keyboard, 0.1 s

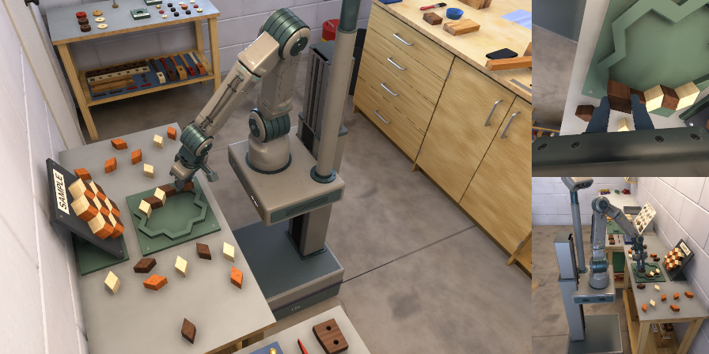R -236 911 884, -29 93 21, -58 0 -81, 30. Base. Camera 993, 1 71 70, 100 -2 0

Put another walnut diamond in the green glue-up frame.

> d1 f3 x10
